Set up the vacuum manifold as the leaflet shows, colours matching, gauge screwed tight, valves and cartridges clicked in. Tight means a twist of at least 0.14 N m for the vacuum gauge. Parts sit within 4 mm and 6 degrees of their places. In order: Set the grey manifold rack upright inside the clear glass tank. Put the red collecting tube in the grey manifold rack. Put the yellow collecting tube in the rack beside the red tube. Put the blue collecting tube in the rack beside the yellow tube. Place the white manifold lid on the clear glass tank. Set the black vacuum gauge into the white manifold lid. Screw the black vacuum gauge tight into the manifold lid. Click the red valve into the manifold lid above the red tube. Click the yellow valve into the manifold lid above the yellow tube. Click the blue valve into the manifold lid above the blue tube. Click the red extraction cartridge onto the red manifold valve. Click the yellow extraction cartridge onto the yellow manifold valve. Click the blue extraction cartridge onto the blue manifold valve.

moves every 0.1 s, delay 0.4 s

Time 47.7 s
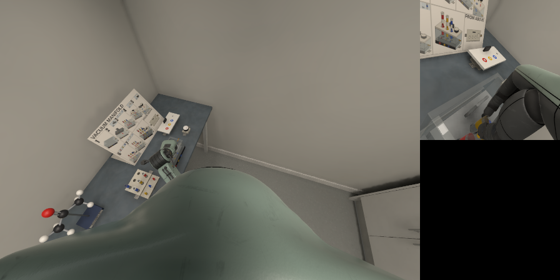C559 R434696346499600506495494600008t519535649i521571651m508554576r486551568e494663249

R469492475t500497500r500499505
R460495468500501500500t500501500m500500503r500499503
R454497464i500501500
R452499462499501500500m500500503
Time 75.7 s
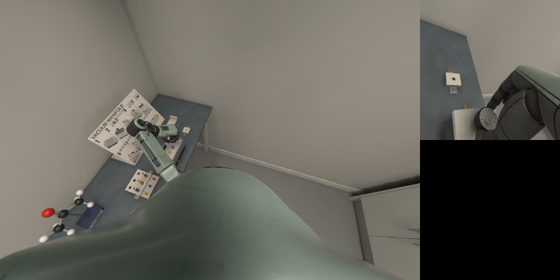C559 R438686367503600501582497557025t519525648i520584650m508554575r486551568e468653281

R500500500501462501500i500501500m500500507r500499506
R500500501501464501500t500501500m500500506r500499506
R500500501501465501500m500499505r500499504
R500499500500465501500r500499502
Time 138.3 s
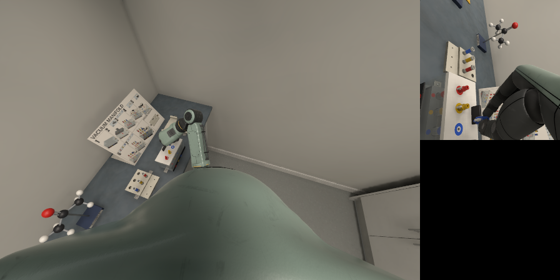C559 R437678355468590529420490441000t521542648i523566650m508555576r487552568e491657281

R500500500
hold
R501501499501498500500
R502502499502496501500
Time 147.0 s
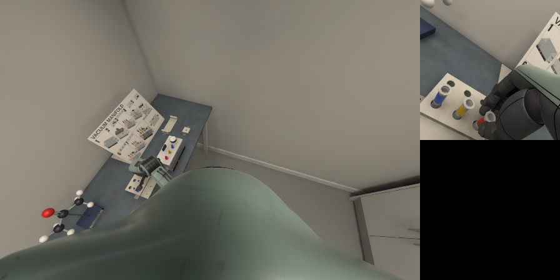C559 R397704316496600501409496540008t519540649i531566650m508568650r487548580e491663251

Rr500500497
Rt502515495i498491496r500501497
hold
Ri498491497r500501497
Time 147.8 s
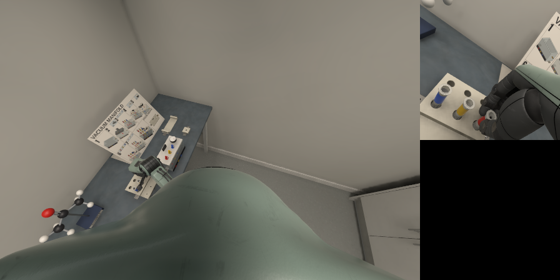C559 R397704316496600501409496540004t519543648i531565650m507567649r487549571e491663251

R508468505t502516495m500493497r500502499
R517466511t502517495i497490496
R527463517500500501500t503519493i497489495m500492496
R534463521t503521492i497488495m500491495
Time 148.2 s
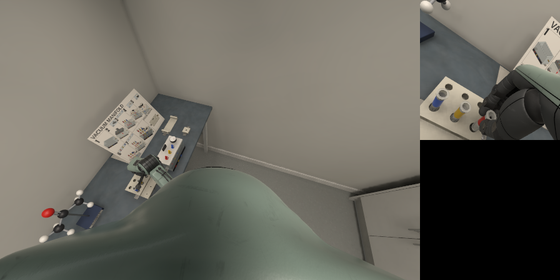C559 R397697316495600501409495540004t519543648i531565650m507567649r487550568e491663252

R539464523501499500500
R539468523
R536474522
R532480520
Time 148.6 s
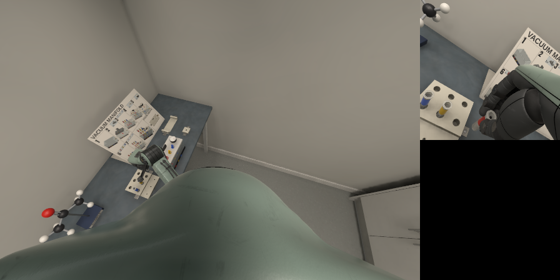C559 R408681323494600501409494540004t519543648i531565650m508567649r487552567e490663254

R528485518
R522493514
R515502509
R508506505501500500500
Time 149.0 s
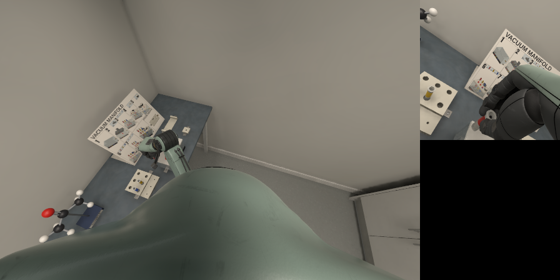C559 R424669332493600502408493540004t519543648i531565650m508567649r487552567e489662260

hold
hold
hold
R501502500500501499500
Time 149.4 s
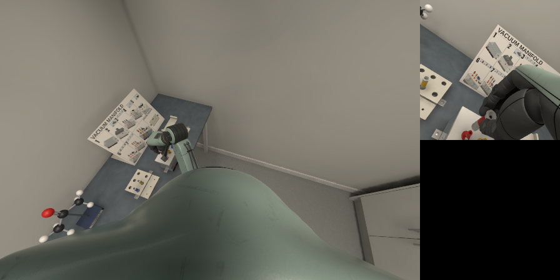C559 R431668337494600503408493539004t519543648i531565650m508567649r487552567e490662262

R502504500
R501506499
R500506499
R500506500
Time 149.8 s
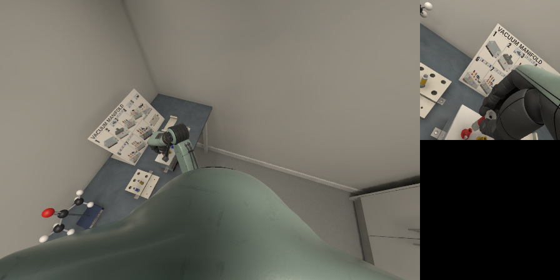C559 R431669337494600503409493540004t519543648i531565650m508567649r487552567e490662262

R500505500
R500504500
hold
R500502500499500500500
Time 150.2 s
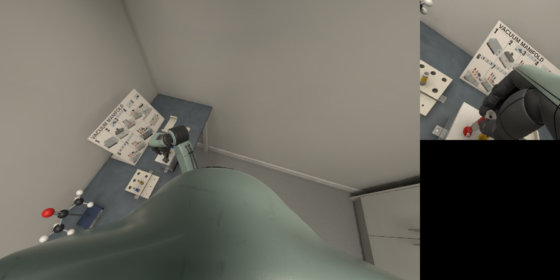C559 R431671337494600503409494540004t519543648i531565650m508567649r487552567e491662260

hold
R500503500
R500505500
R501507500
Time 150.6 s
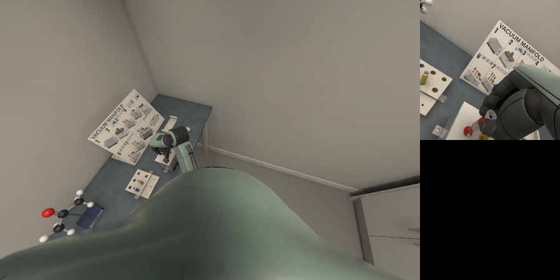C559 R431672337494600503409493540004t519543648i531565650m508567649r487552567e491662260

R501510500
R500512501
R500513501
R500514500
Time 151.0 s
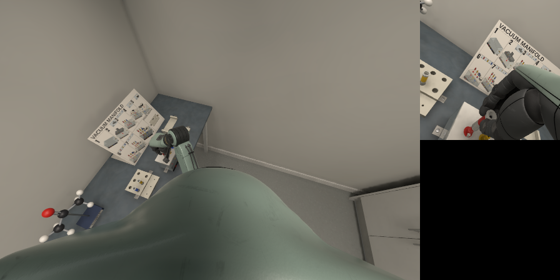C559 R431672337494600503409493540004t519543648i531565650m508567649r487552567e491662260

R501514500
R501511500
hold
hold
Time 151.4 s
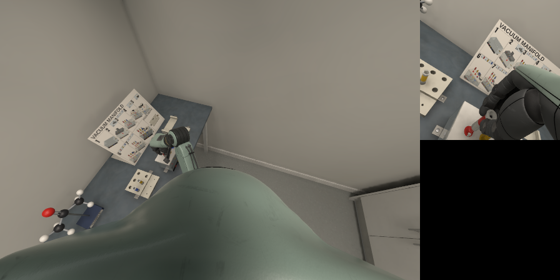C559 R431674337493600503409493540004t519543648i531565650m508567649r487552567e491663259

R500508500t501511497i499494498m499495498
R500506500t500501500i500499500m500499500
R500505500t500499500i500501500m500501500
hold
Rt500500499i499501500m500501500
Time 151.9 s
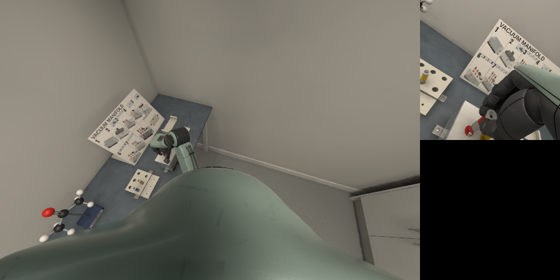C559 R431674337493600503409493540004t519543648i531565650m508567649r487552567e491663259

Rt500500499i499501500m500502500
Rt500496500i500505500m500506500r500500501
R500500500t501490501i500515500m500511501r500498505
R500490500t501487501i500517499m500513501r500499506
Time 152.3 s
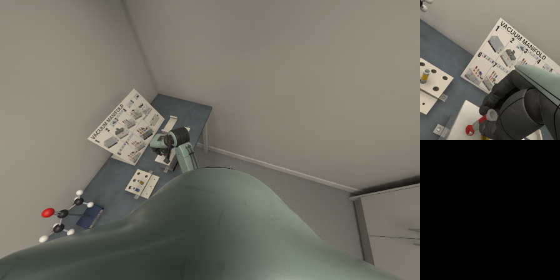C559 R431674337494600502409494540008t519541648i531567650m508568649r487552567e492663259

R500481500t501488501i500513500m500511501r500499506
R496482497t500494500r500499506
R491489493t500499500i500501500r500498505
R483498486r500498504
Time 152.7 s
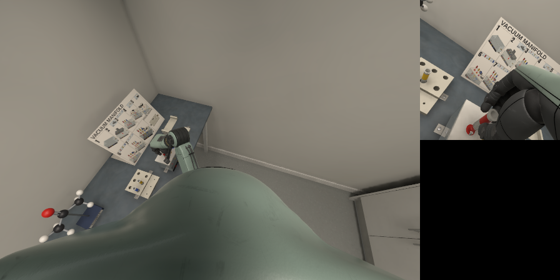C559 R431673337494600502409494540029t519532648i531580650m508580649r487551572e491663259

R475506479
R468515472
R463520469499500500500
R461524468
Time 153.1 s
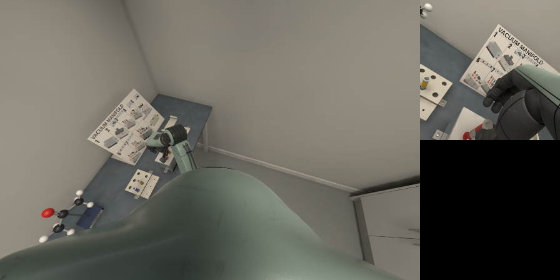C559 R427668333494600502409494540040t520527648i531585650m508586650r487549578e490662261

R462526468
R464528470
R467529472499500500500
R472528477
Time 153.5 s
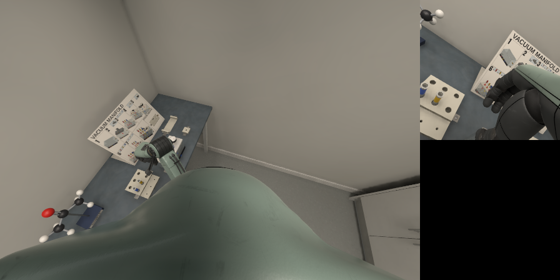C559 R412676321495600501409495541040t520527648i531585650m508586650r487548579e490663254

R479527482
R487526489
R493523494
R497513498
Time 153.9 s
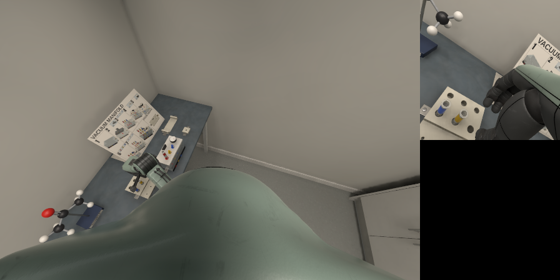C559 R397688309496600501409496541040t520527648i531585650m508586650r487548579e491663250

hold
hold
R500507500t500501500i500499500m500498500
R500514500t500505500i500496500m500495500
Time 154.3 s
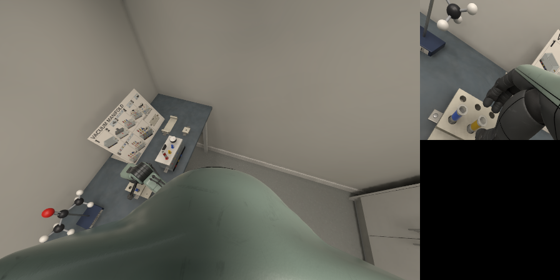C559 R393697305496600500409496541040t520527649i531585650m508586650r487548579e493663249

R500515500500499501500i500496500m500495500
R501513500t500504500i500496500m500495500
R501507500t500503500i500496500m500495500
R500502500t500503500i500496500m500495500
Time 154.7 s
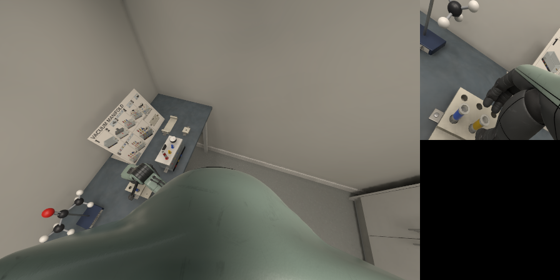C559 R393700305496600500409496541036t520529649i531584650m508584650r487548579e493663248

Rt500504500i500496500m500495500
Rt500504500i500496500m500495500
Rt499504500i500496500m500495500
Rt499504500i500496500m500495500
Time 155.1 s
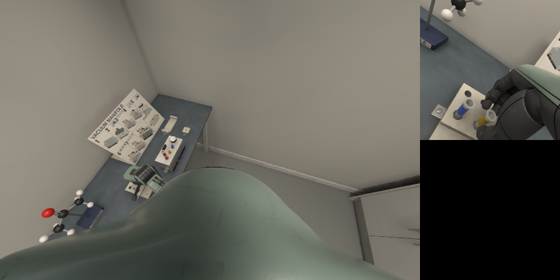C559 R393704305495600500408495540025t520533649i531578650m508577650r487548579e494663248

Rt500504500i500495500m500495500
Rt500504500i500495500m500495500
Rt500504500i500495500m500495500
Rt500499500i500495500m500499500
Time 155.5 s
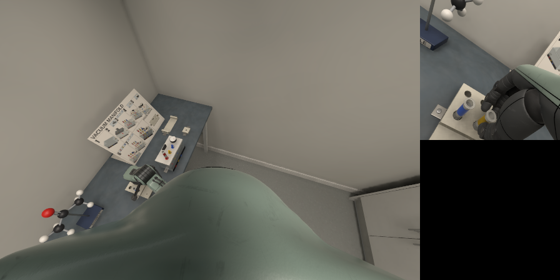C559 R393704305495600500408495540015t519538649i531573650m508570650r487548579e494663248

Ri500495500
Rt500507498i499498499m500496498
Rt502517496i499496498m499492497r500501497
Rt502520494i499495497m499491496r500500496
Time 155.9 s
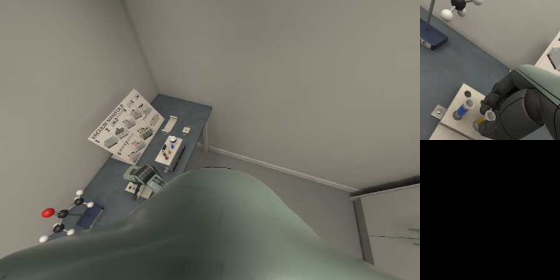C559 R393704305495600500408495540008t519540649i531568650m508567651r487548579e494663248

Rt502517495i499493497
Ri498492497m500491496r500500497
R500498500r500500497
R500489500m499491496r500500497
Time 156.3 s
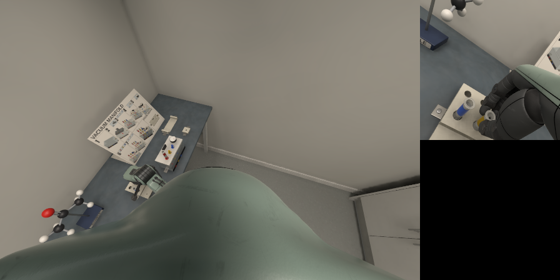C559 R393704305495600500408495540005t520542649i531567650m508566650r487549577e494663248

R500478501r500501497
R500475506r500501497
R501476514
R504474527r500501497
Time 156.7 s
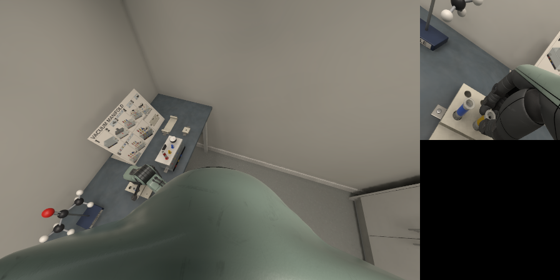C559 R393702305495600500408495540005t520542649i531567650m508566650r487548573e494663248

R508473538
R513472544501500500500t501517494r500501498
R519473545t502520493i498491497m500490495r499502499
R526473543t502522492i498490496m499489494
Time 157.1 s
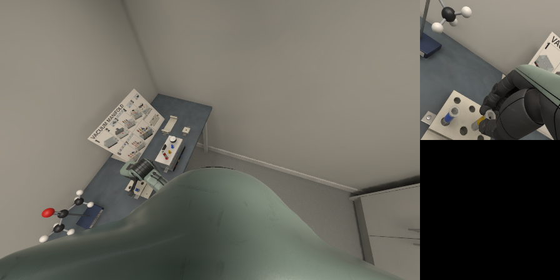C559 R394691312495600501408495540005t520542649i531567650m508565650r487550569e489663252

R531474540t502522492i498489496m499488494
R536477535501501500500
R539479529t502522492
R540482521
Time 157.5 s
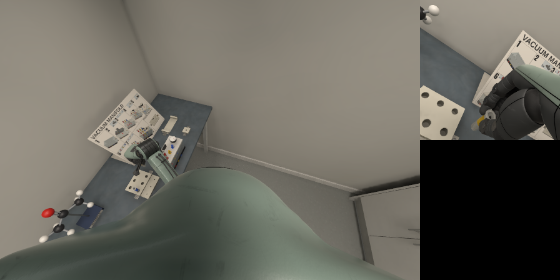C559 R402679331494600501408494540004t520543648i531567650m508565650r486552567e484661262

R540486515
R536491509
R531495505500500500500
R522502502
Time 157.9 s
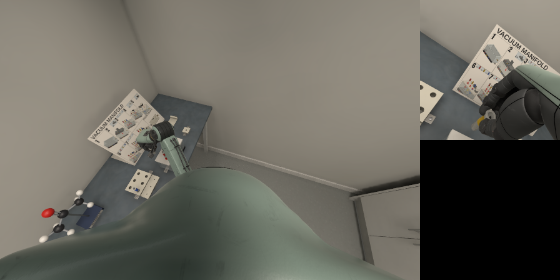C559 R419669344493600502409493540004t520543648i531566650m508565650r486552567e485660270

R514507500t501519493i497491496m499490495
R506506499500500499500t501517494i498492497m500491496
Rt501516495i498493497m500492496
hold
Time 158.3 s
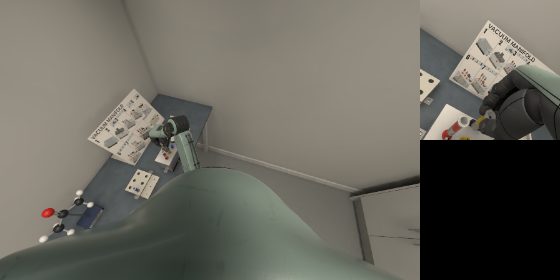C559 R432667347493600503409492540004t520543648i531566650m508565650r486552567e489660270

R500500500
hold
R501501500
R502502500500500499500
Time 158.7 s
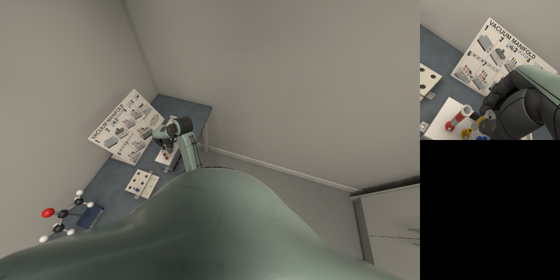C559 R434669346493600503409493540005t520542649i531567650m508565650r486552567e489661269

R502503500
R501503500
R500504500
R500505500
R500506500
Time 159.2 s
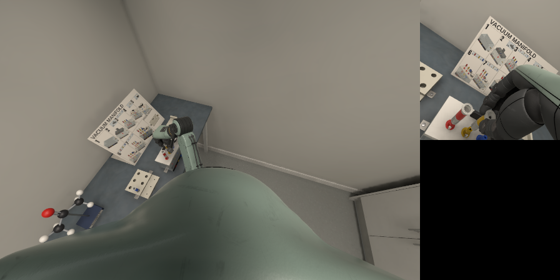C559 R435669346494600503409494540005t520542649i531567650m508565650r486552567e490661269

R500505500501500500500
R500504500t501517494m499491495
Rt501519493i498491497m499490495
Rt501522493i498490497m499489495
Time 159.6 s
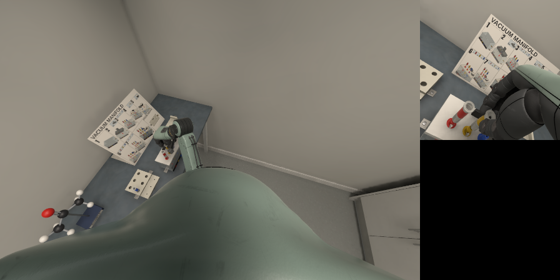C559 R435671346494600503409494540005t520542649i531567649m508565650r486552567e490661268

Rt502522492i498490496m499488494
hold
R500505500
R499508500
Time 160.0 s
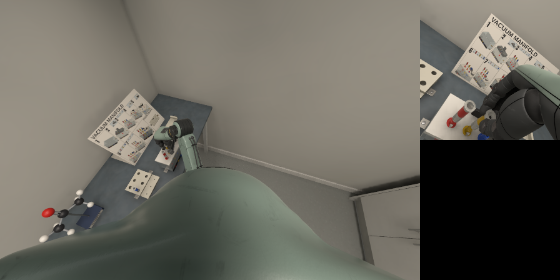C559 R435672347494600504409493540004t520543648i531567650m508565650r486552567e490661267

R499510499
R500512499
R500514500
R500515501
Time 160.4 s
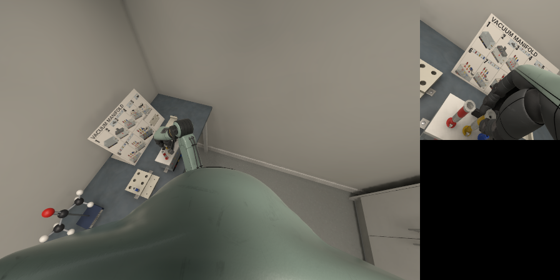C559 R434672347494600504409493540004t520543648i531566649m508565650r486552567e490661267

R500515500
hold
hold
R500508500t502517494i498493497m499491496
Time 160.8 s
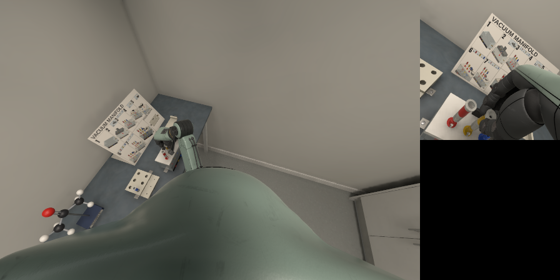C559 R434673347494600505409492540003t520543648i531566649m508565649r486552567e490661267

R500506500t500506498i499497499m500497499
R499505500t500499500i500501500m501500500
Rm500501500
Ri500501500
Rt500500499i500501500m500501500
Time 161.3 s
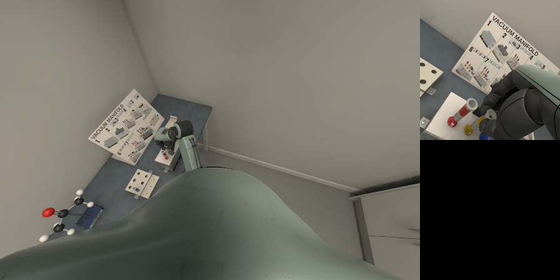C559 R434674347494600504409493540004t520543648i531567649m508565650r486552567e490661267

Rt500498500i500503500m500503500
R500499500t500493500i500507500m500510500r500498503
R500488500t500489500i499511500m500516500r501497507
R499476499t500489500i500512500m500514500r501497508
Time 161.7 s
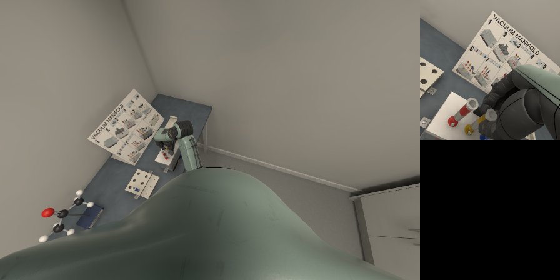C559 R435674346494600503409493540008t520541648i531569649m508566650r486552567e490661266

R495474494t500491500i500510500m500510500r500499507
R489478487499500500500t500496501r500500505
R480487477i500502501
R471496467r500500502
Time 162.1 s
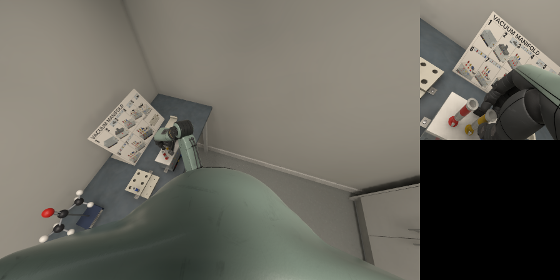C559 R435671346494600503409493540028t520532648i531578649m508579649r486549572e490661268

R466506460499500500500
R463513457499500500500
R463518457499500500500
R464521457
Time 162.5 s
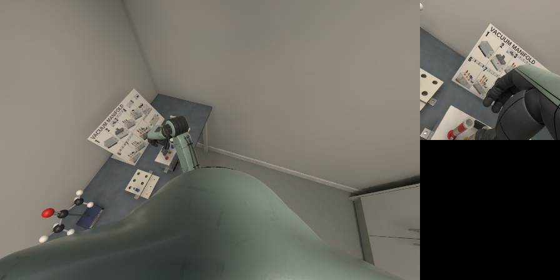C559 R428663339495600503409494540041t519526649i531586650m508586649r487549579e487661266

R465525458499500500500
R465528460
R467531462499500501500
R470533465
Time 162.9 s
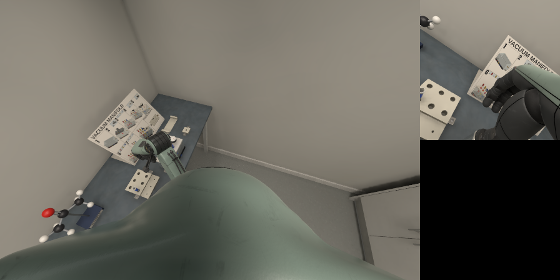C559 R412669320496600502409495541041t520526649i531585650m508586649r486549579e489663255

R476533472499499501500
R482532479
R488529487499500501500
R494525493
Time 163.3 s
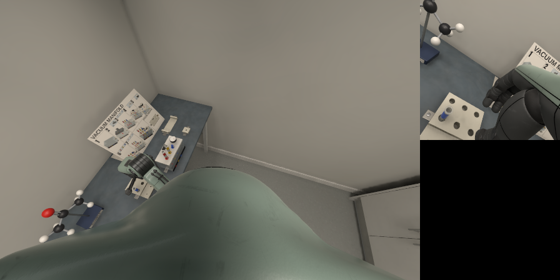C559 R397682303496600501409496541041t520526649i531585650m508586649r486549579e492663249

R499515498
R500505500
hold
hold
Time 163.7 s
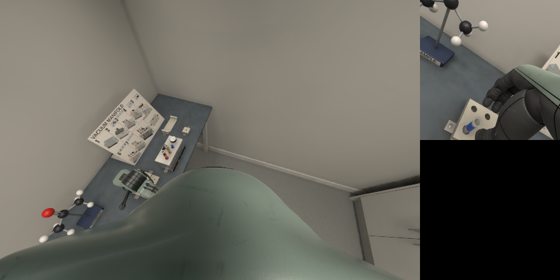C559 R390695295496600500409496540041t520526649i531585650m508586649r486549579e494664247

hold
R500507501t500503500i500497500m500499501
R500514501501500500500t500507500i500494500m500496501
R500515500i500493499m500495500
R500513500t500506500i500493500m500494500
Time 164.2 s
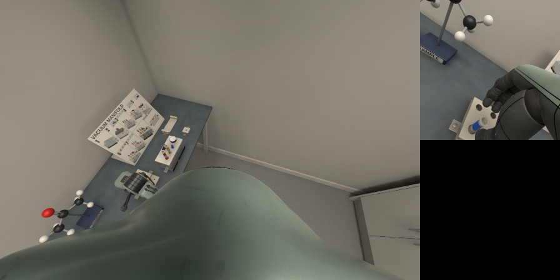C559 R389697294495600500409496540041t520526649i531585650m508586649r486549579e495663247

R501507500t500505500i500494500m500494500
R501502500t500505500i500495500m500494500
R500500500t500505500i500494500m500494500
Rt500506500i500494500m500494500
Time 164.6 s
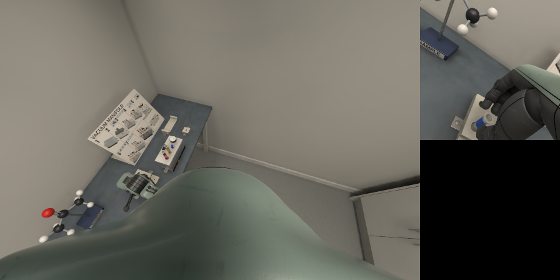C559 R389703295496600501409496540027t520533649i531578650m508581650r486549579e496664246

Rt500506500i499494500m500494500
Rt500506500i499494500m500494500
Rt500501500m500494500
Rt500506498i500497499m500497499
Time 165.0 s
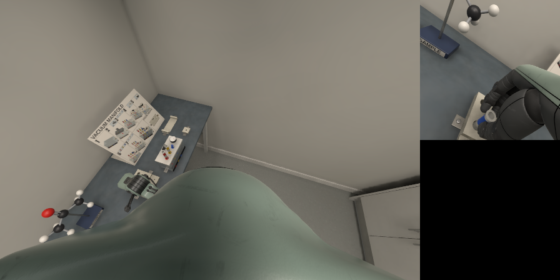C559 R389704295495600501409496540013t520540649i531570650m508573650r486549579e496664246

Rt501516494i499494497m499495496r500500497
Rt502525491i498491496m499492495
Rt502524491i498490496m499490495r500500496
Ri497489496m499489495r500500497
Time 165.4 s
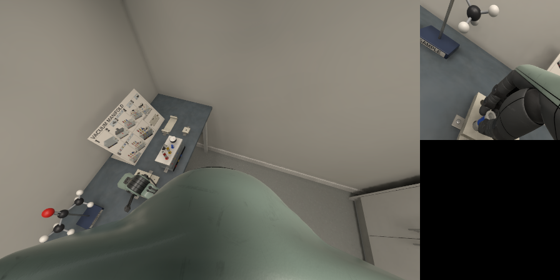C559 R389704295495600501409495540007t520541650i531566651m508568651r486549579e496664246

Rr500500497
Rr500500497
Rt503522492m500489495r500501497
hold
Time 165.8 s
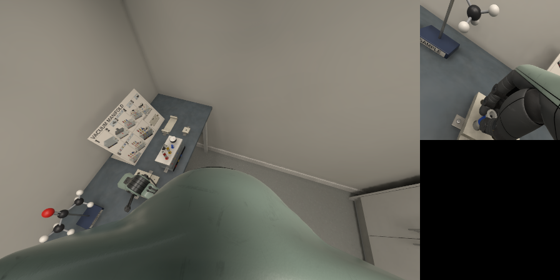C559 R389704295495600501409496540004t519545648i531566650m507569650r486549575e496664246

R500498500r500501497
R500487500
R500476502r500501497
R501470509
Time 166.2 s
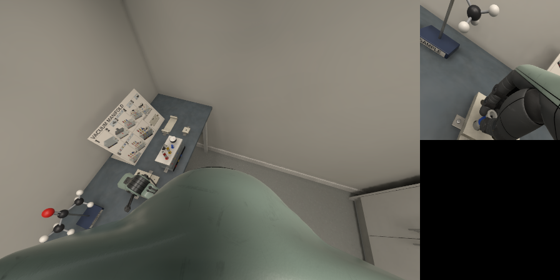C559 R389704295495600501409496540004t519545648i530566650m507569650r486550571e496664246

R502470518
R506470530500500500500
R510470541
R514472548
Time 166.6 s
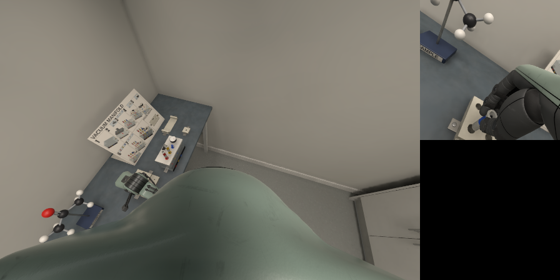C559 R390695296495600501409495540004t519545648i530566650m507569650r486551568e494663248

R518474549501500500500
R522476548
R526477547
R530479546
